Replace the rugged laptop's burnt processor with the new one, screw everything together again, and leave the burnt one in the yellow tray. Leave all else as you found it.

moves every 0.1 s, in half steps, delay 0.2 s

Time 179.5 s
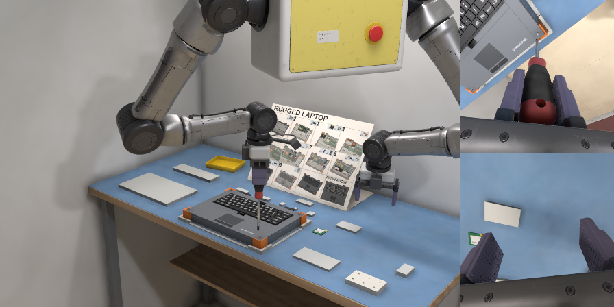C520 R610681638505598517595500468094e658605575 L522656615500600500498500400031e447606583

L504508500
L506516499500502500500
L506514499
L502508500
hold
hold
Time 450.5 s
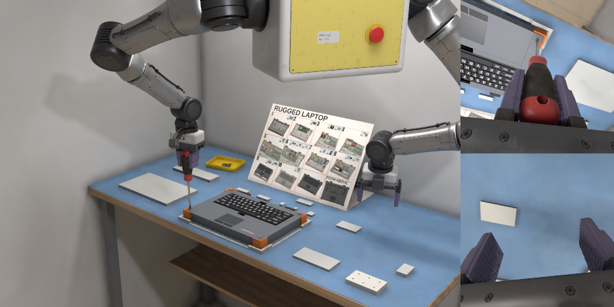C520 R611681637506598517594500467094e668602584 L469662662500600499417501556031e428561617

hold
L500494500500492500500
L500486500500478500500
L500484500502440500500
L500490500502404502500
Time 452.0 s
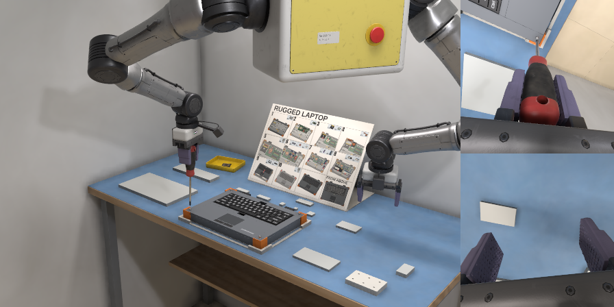C520 R611681637506598517594500467094e668603584 L470659662500600500463500407031e426569608

L500502500500384500500
L498500500502384500500e502520484
L498500502502384500500
L498500502500382500500
L500500500500384500500
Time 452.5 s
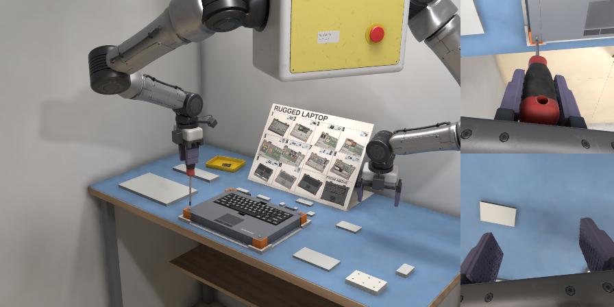C520 R611681637506598517594500467094e668602584 L470659663500600500564500423031e427575604

L500500500500384500500
L498502500500384500500e506522485
L498506500500384500500
L498506500500384502500
L500506498502392502500
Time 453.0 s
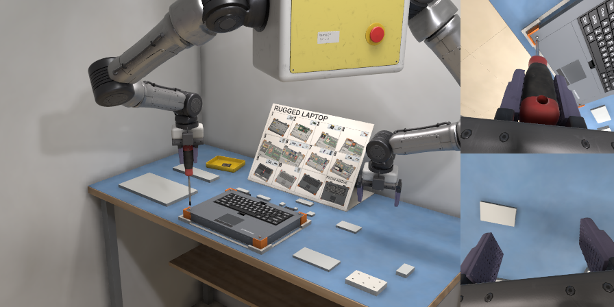C520 R611681637506598517594500467094e668602584 L469659663500600500598500520031e429581599

L500504498502432500500
L500502500500474500500e502500498
hold
hold
L500508498
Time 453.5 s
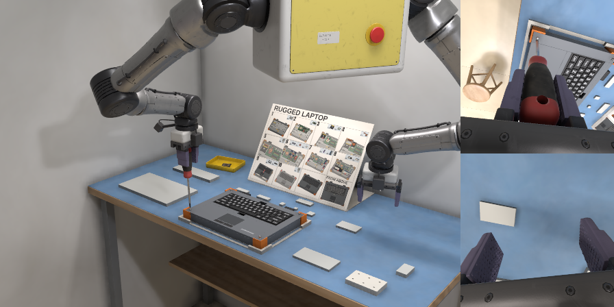C520 R611681637506598517594500467094e668602584 L469660662500600500559500581031e431586596

L500516498500502500500
L502514500500510500500
L500506500500524500500
L500504500500558500500
L502504498500592500500
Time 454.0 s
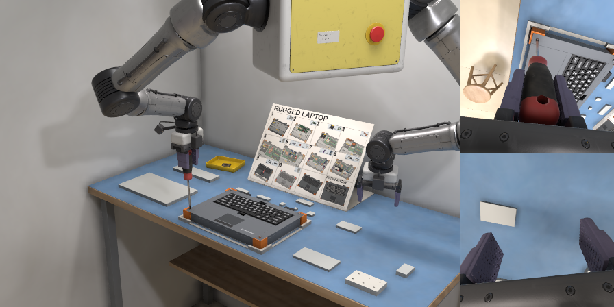C520 R611681637506598517594500467094e668602584 L469662663500600500561500579031e432587596

L502504498500610500500e490476519
L502504498500614500500
L502504500500612500500
L502504498500612500500
L502504498500612500500e494476521
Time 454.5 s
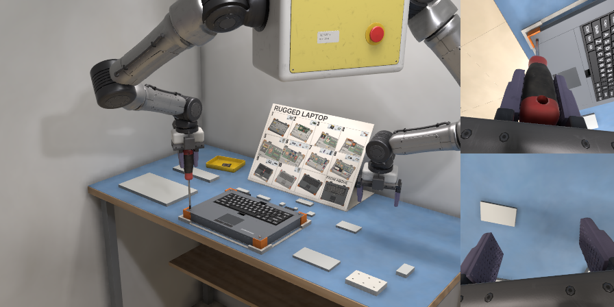C520 R611681637506598517594500467094e668602584 L469662663500600500599500512031e430582600

L502504498500614500500
L502504498500614500500
L502504498500614502500
L500504498500612502500
L500504498500612500500e499478522
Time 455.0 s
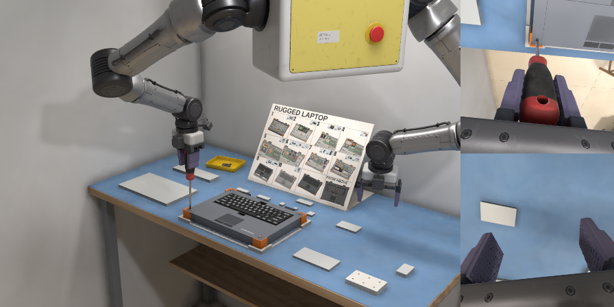C520 R611681637506598517594500467094e668602584 L469662663500600500562500421031e428576605

L500504498500614500500
L500504498500614502500
L500504498500612502500
L498504498500612500500e503480522
L498504498500614500500
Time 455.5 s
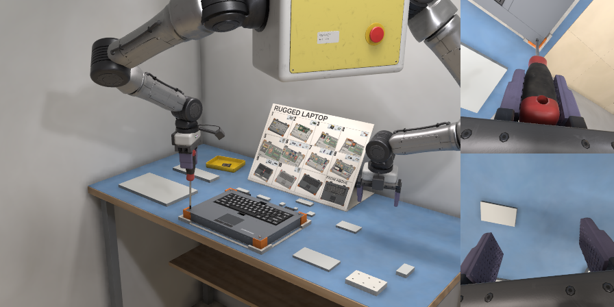C520 R611681637506598517594500467094e668602584 L470662662500600500464500407031e428570609

L500504498502614502500
L500504500502612502500
L498504500500612500500e505476524
L498504500500614500500
L500504500502608500500
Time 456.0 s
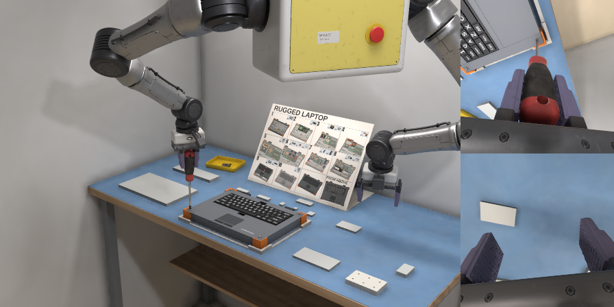C520 R611681637506598517594500467094e668602584 L469662662500600499402500482031e428565614

L500504500502570500500
hold
L502504500502508502500
hold
L500504500
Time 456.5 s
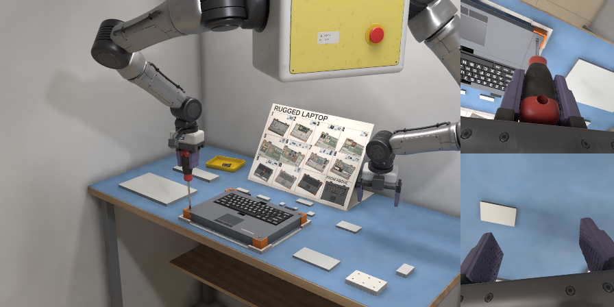C520 R611681637506598517594500467094e668603584 L469662662500600499413501549031e429561618

L500502500502502500500
L500490500502494500500
L502476502502480500500
L507472511500442500500
L512486515500402500500e504510498
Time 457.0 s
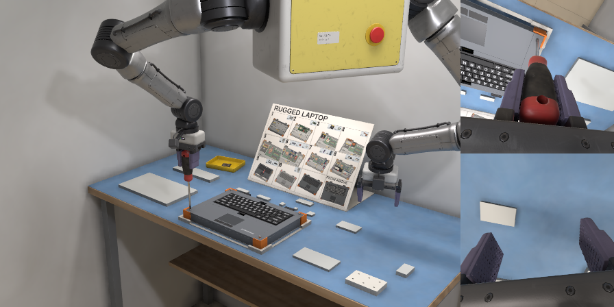C520 R611681637506598517594500467094e668603584 L469662662500600500413500549031e428560618

L521496520500384500500e510520501
L525500527500380500500e517526506
L532500532502378500500e524530513
L535500536502380500500
L537500540500380500500
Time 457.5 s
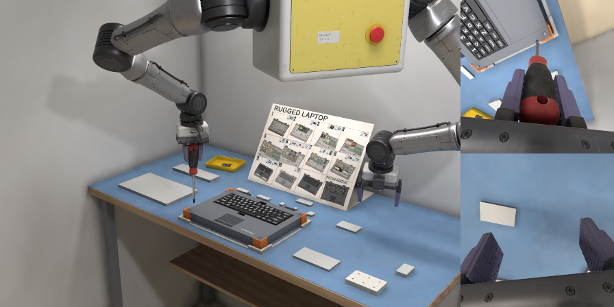C520 R611681637506598517594500467094e668602584 L473658666500600500405500468031e430563617

L538500544500380500500
L540498546502380500500
L540500546502380500500e541526523
L540500548500380500500
L540498548500380500500
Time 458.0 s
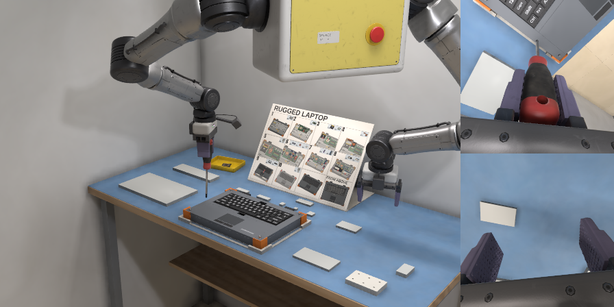C520 R611681637506598517594500467094e668602584 L483658677500600500487500401031e438572622

L538500546500378502500
L538500544500378502500e551524522
L535500542502380500500e547520521
L531498539502380500500e544518517
L526500533502380500500e544520513
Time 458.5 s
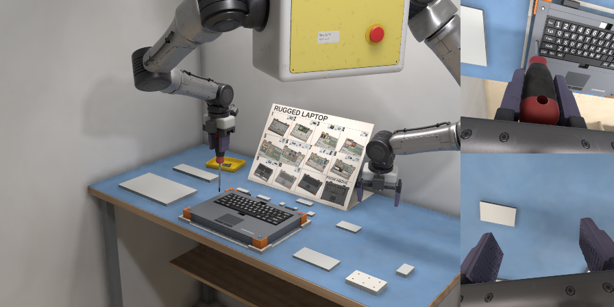C520 R611681637506598517594500467094e668602584 L494658690500600499583500445031e452579628

L526500529500380500500e541520509
L519502522500380500500e535518506
L514506516500388502500
L507506509502430502500
L504504503502474500500
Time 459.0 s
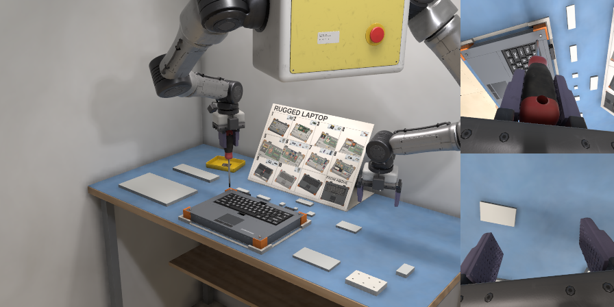C520 R611681637506598517594500467094e668602584 L501658698500600499587500550031e463585631

hold
hold
L500500500500500500500
hold
hold
L500502502
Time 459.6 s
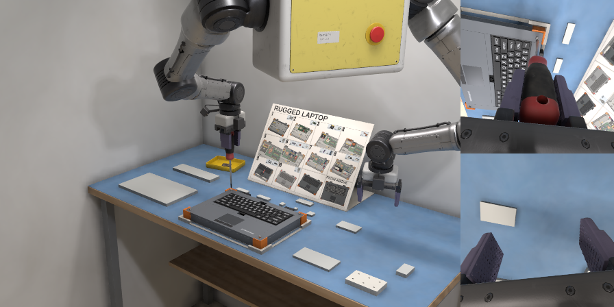C520 R611681637506598517594500467094e668602584 L501660699500600500567500574031e465586631

L498504502
L498510500
L500512500
L502510500500510500500
L500506500500526500500
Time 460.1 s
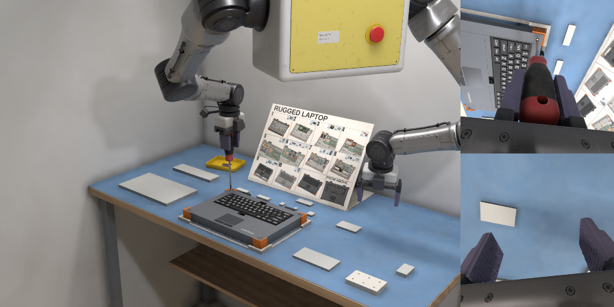C520 R611681637506598517594500467094e668602584 L501661699500600500567500574031e466587631

L500506498500562500500
L502506498500600500500
L502504498500618500500e493482513
L502504498500620500500
L502504498500622500500
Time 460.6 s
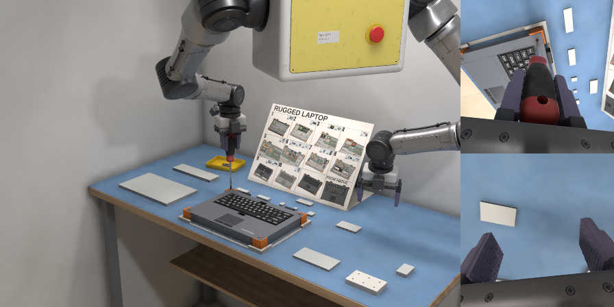C520 R611681637506598517594500467094e668602584 L501662700500600500596500529031e466586632

L502504498500622500500
L500504498498622500500e499482512
L500504498500622500500
L502504496500622502500
L502504496500622502500
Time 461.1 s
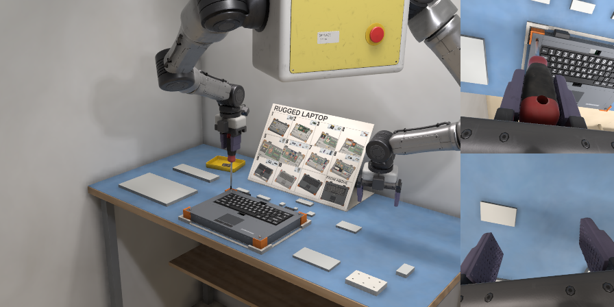C520 R611681637506598517594500467094e668602584 L502662700501600500568500426031e465581635

L500504498500622500500e501486510
L498504498498622500500
L500504498500622502500
L500504498500622502500
L498504498500622500500e499488508
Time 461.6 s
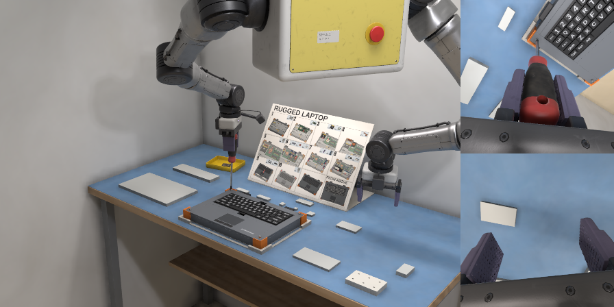C520 R611681637506598517594500467094e668602584 L502662699501600500463500407031e465577637

L498504498500620500500
L498504498502622500500
L498504498502614500500
L498504500500572500500
hold
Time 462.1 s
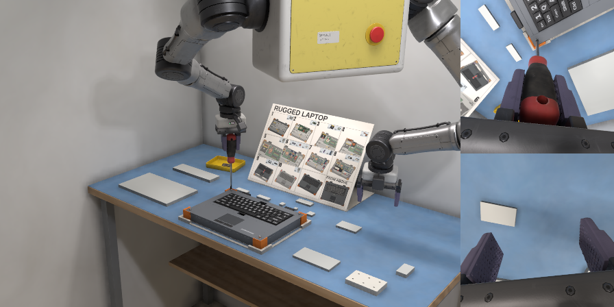C520 R611681637506598517594500467094e668602584 L502662699500600500400500492031e464575639

hold
L500504500502500500500
hold
L500502500502498500500
L500494498502492500500e492490503
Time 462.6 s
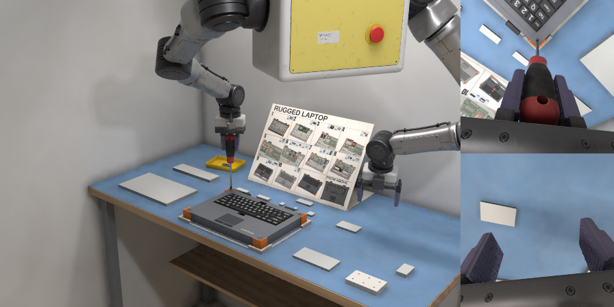C520 R611681637506598517594500467094e668602584 L502662699500600499401500514031e465574639

L500486498502478500500
L500484500500440500500
L500490500500404500500
L504494500500388500500
L502496500500384500500e502506498
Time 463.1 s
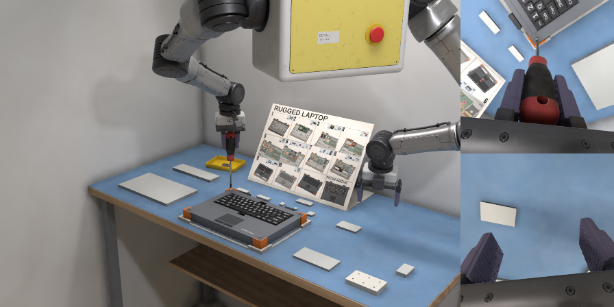C520 R611681637506598517594500467094e668602584 L502659699500600500401500483031e463573639

L500496502500382500500
L500494504500384500500
L500498502500384500500
L500500502500384500500e502510496
L500500500500384500500
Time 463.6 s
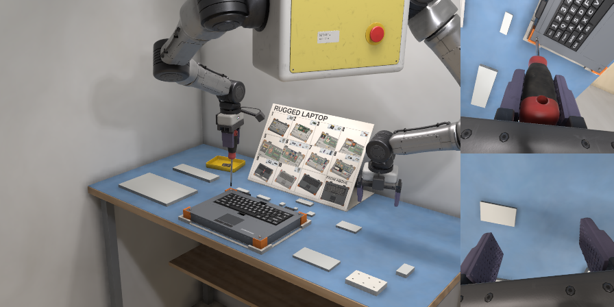C520 R611681637506598517594500467094e668602584 L502658699500600500467500406031e463575638

L500498502500382502500
L500500502500384500500
L500500502500384500500e503512494
L498500502500384500500
L498500500500384500500
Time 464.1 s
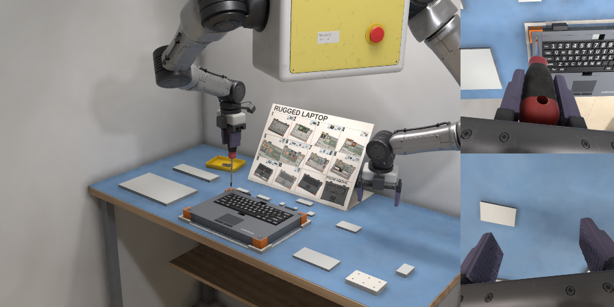C520 R611681637506598517594500467094e668602584 L502658699500600500568500426031e463579636

L498500498500384500500
L498498500502382500500e501512492
L498500500502382502500
L498500500500384500500
L500504498500384500500
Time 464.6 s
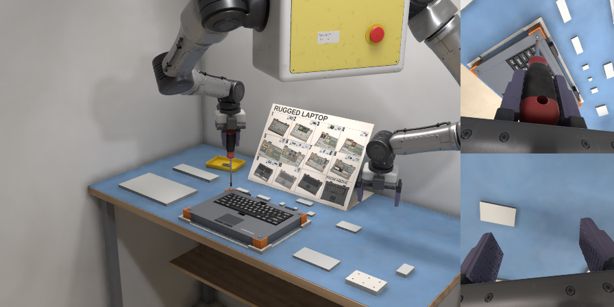C520 R611681637506598517594500467094e668602584 L501658700500600500597500525031e464583633

L498506498500384500500e507518489
L500506498500384500500
L498506500500392500500
L500504500500430500500
hold
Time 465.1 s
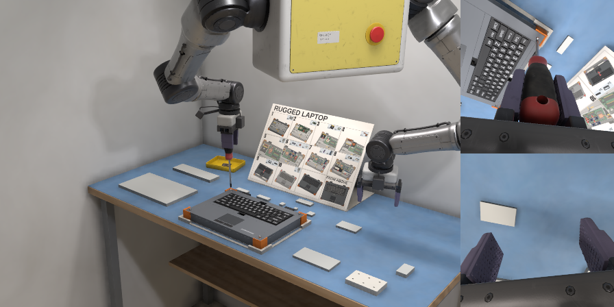C520 R611681637506598517594500467094e668602584 L501659699500600500525500597031e466588630

L500500500502496502500
hold
hold
L500508500
L500514500498502500500
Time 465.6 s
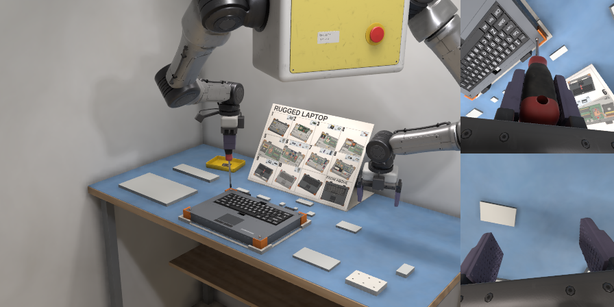C520 R611681637506598517594500467094e668602584 L501660699500600500504500600031e467590629

L502512500498510500500
L500506500500524500500
L500504500500560500500e493488507
L502504500500596500500
L502504500500614500500
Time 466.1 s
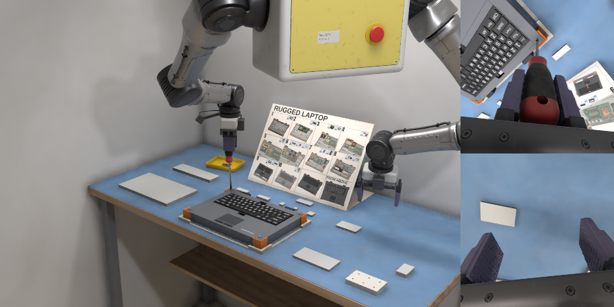C520 R611681637506598517594500467094e668602584 L501662699500600500518500598031e468590629

L502504498500616498500
L502504498500618498500e493482511
L502504498500618500500
L502504500498618500500
L502504500498616500500
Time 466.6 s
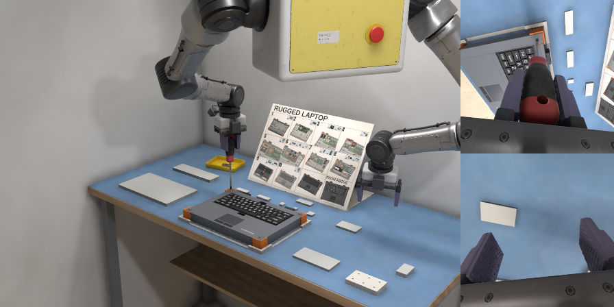C520 R611681637506598517594500467094e668602584 L501662700500600500594500535031e466586632

L502504498500616500500e497484512
L502504496500618500500
L500504498500618500500
L502504498500618500500
L500504498500616500500e499484510
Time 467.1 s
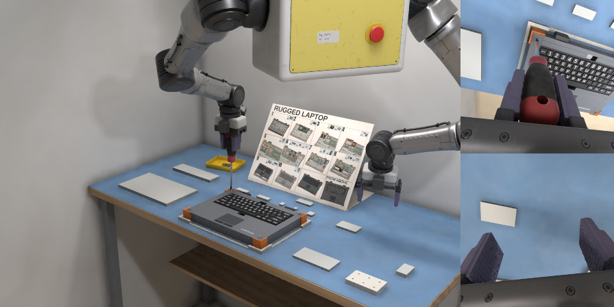C520 R611681637506598517594500467094e668602584 L502662700500600500575500434031e465581635

L500504498500618502500
L500504498500618502500
L500504498500616502500
L498504498500616500500
L498504498500618500500e497486508
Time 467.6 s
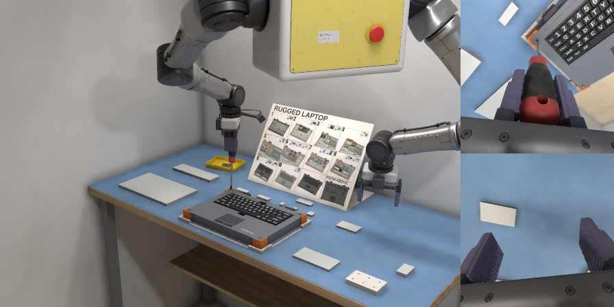C520 R611681637506598517594500467094e668602584 L502662699500600500478500402031e465578637

L498504498502618500500
L500504498502616502500
L500504498502616502500
L498504500500610500500
L498504500500570500500e503492506
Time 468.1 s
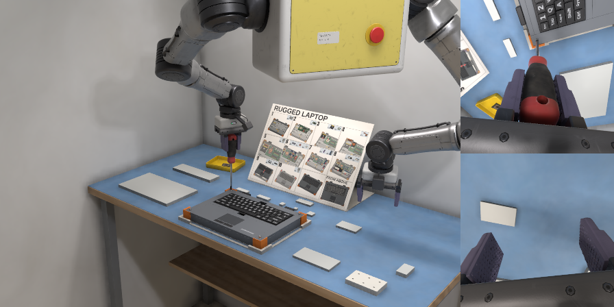C520 R611681637506598517594500467094e668603584 L502662699500600500404500472031e464575639

L500504500
hold
hold
L500494498502494500500
L500486498502478500500
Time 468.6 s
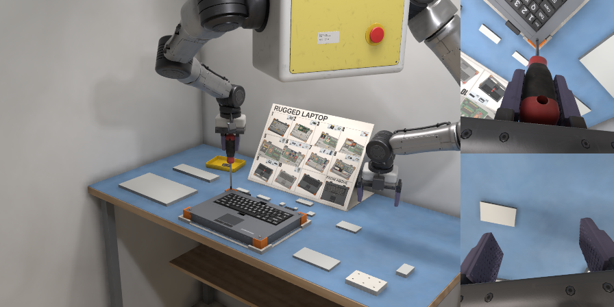C520 R611681637506598517594500467094e668602584 L502662699500600499401500513031e465573640

L500484500500442500500
L500490502500406500500
L504494500500388500500e498504496
L504496500500384500500
L500494502500384500500
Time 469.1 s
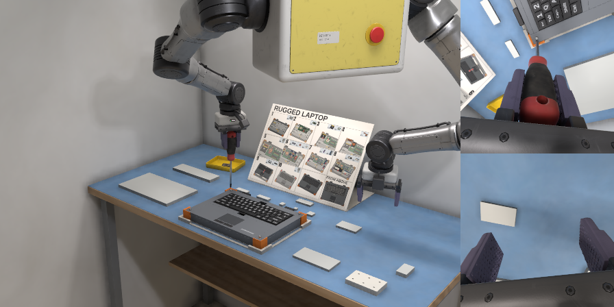C520 R611681637506598517594500467094e668602584 L502659699500600500407500463031e463573639

L500496502500384500500
L500498502500382502500e501508494
L500500502500384502500
L500500502502384500500
L500500502502384500500
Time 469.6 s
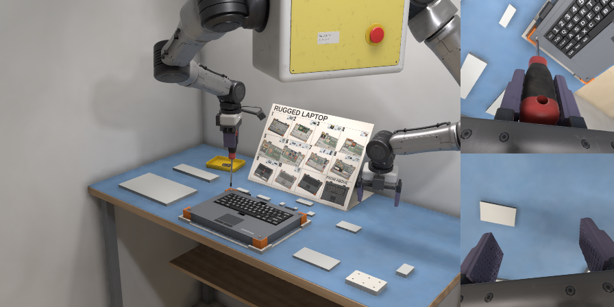C520 R611681637506598517594500467094e668603584 L502658699500600500489500401031e463576637

L498498502500384500500e503510494
L500500502500382500500
L498500502500382500500
L498502500500384500500e503514492
L498500500500384500500
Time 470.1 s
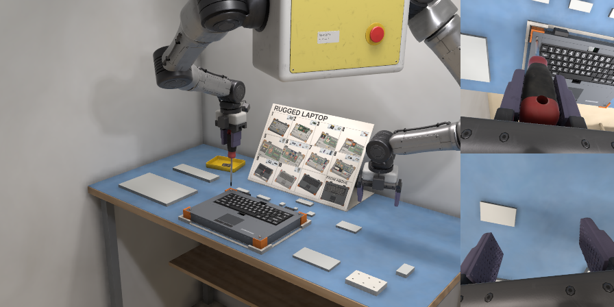C520 R611681637506598517594500467094e668602584 L502658700500600500582500443031e464579635

L498498500502384500500
L498500498500384502500
L498500500500384502500e505514491
L500502500500382500500
L498504500502384500500
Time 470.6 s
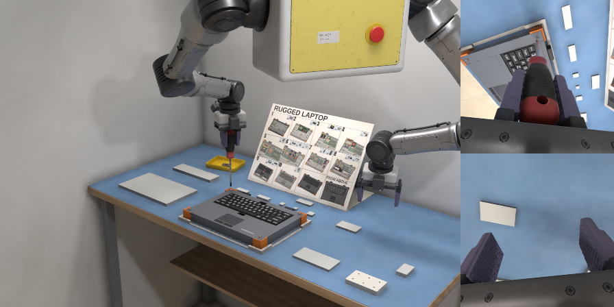C520 R611681637506598517594500467094e668602584 L501658700500600500589501545031e464584632

L498508496502384500500e507518487
L500508498500392500500e509516489
L500504500500432500500e505510493
hold
hold
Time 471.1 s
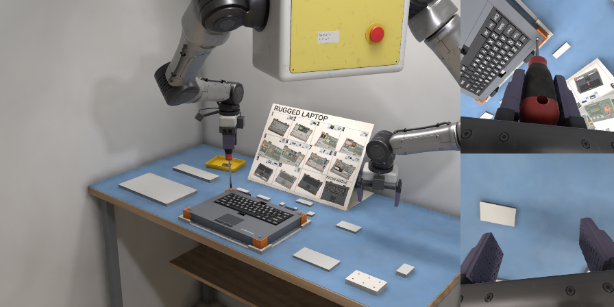C520 R611681637506598517594500467094e668602584 L501660699500600500509500600031e467589630

L500498500500500500500
hold
L500500500
hold
L500508500
L500514500
L500514500500510500500
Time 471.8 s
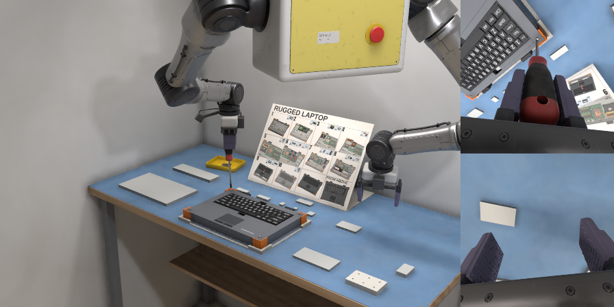C520 R611681637506598517594500467094e668602584 L501660699500600500505500600031e467589629

L500506500500526500500
L502504500500560500500
L502504500500594500500
L502504500500614500500
L502504500500616500500e493480513
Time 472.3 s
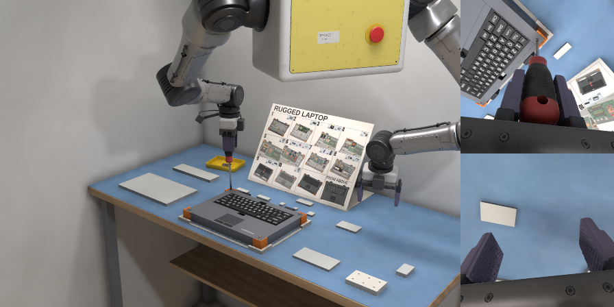C520 R611681637506598517594500467094e668602584 L501662699500600500527500596031e468589630

L502504498500618500500
L502504498500618498500
L502504498500618500500
L502504498498616500500e497484512
L502504498498616500500
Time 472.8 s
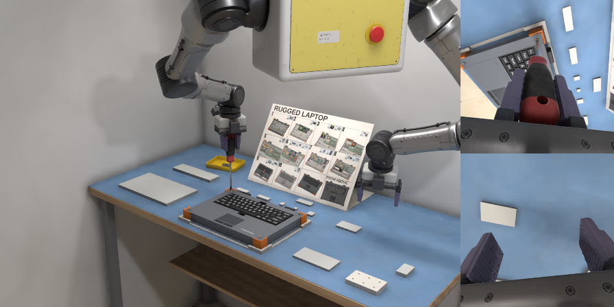C520 R611681637506598517594500467094e668602584 L501662700500600500597500524031e466585633

L502504498500616500500
L502504496500616500500
L500504498500616500500e499484510
L500504498500616500500
L500504498500616502500
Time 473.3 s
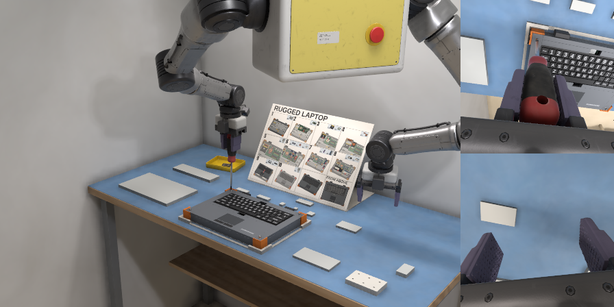C520 R611681637506598517594500467094e668602584 L502662700500600500568500427031e465581635

L502504498500618502500
L500504498500618502500e501486510
L498504498500616500500
L498504498500616500500
L500504498502616500500
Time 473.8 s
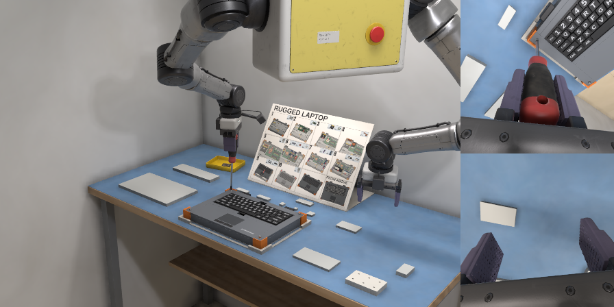C520 R611681637506598517594500467094e668602584 L502662699500600500468500405031e465577637

L500504498502618500500e499488508
L498504500500616500500
L500504500500608500500
L500504498502568500500
L500504498502528500500
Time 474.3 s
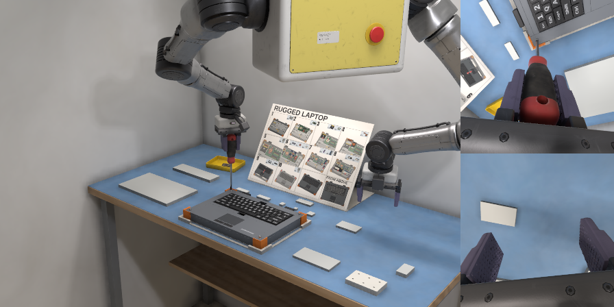C520 R611681637506598517594500467094e668602584 L502662699500600499401500483031e465574639

hold
hold
L500494498502490500500
L500486498502476500500
L500484500500440500500
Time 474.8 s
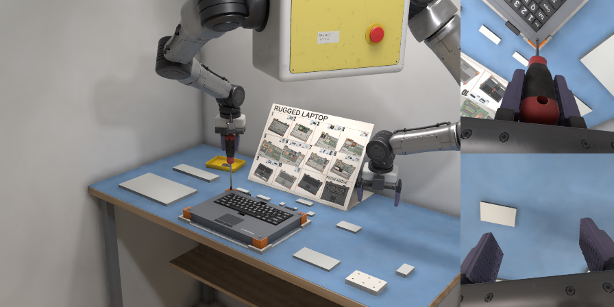C520 R611681637506598517594500467094e668602584 L502662699500600499401500514031e465574640

L502490502500406500500e498498500
L504496500500388500500
L504494500500384500500
L502494500500384500500
L500496502500384500500e500508496
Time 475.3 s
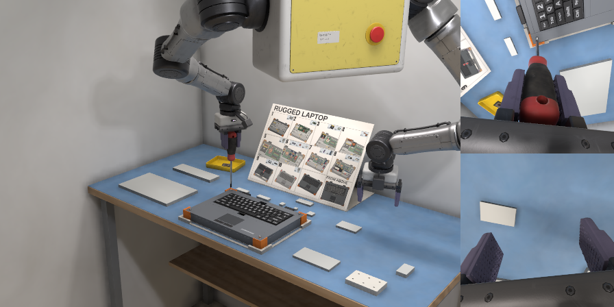C520 R611681637506598517594500467094e668602584 L502659699500600500412500453031e463573639

L500498504500384502500
L500498504500384502500
L500500502500384500500
L498500500502382500500e499512492
L498500500502384500500
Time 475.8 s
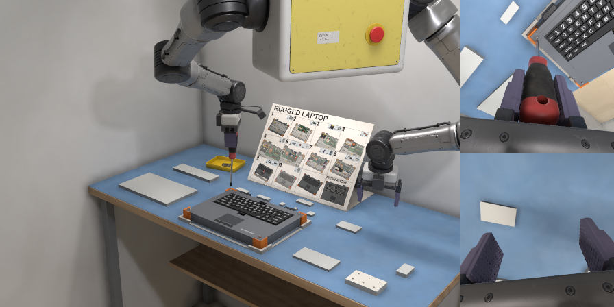C520 R611681637506598517594500467094e668602584 L502658699500600500499500400031e463577637

L500500502500384500500
L498500502500384500500e505512493
L498500502500382500500
L496500500500382500500
L500500498500384500500
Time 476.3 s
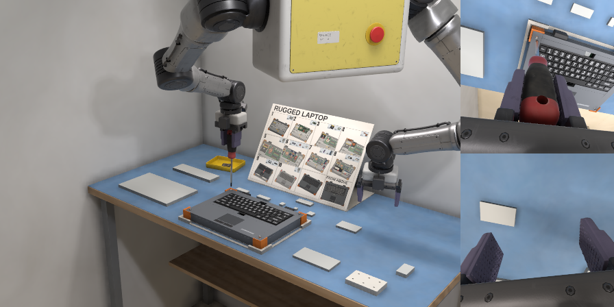C520 R611681637506598517594500467094e668602584 L502658700500600500587500451031e464580635

L500500498500384500500e501514492
L498500500502384500500
L496502500502384502500
L498506498500384502500
L500506498500382500500e511518489
